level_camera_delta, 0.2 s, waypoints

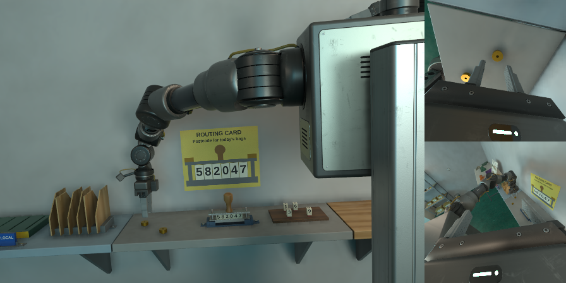R 349 -138 944, -94 29 18, 23 18 96, 110. L -260 397 1199, -2 100 -1, 8 1 100, 43. Base. Camera 451, -1 13 99, 100 7 0

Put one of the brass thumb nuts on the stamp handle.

R501500500500500500500 L484505503501489498500 B500500500
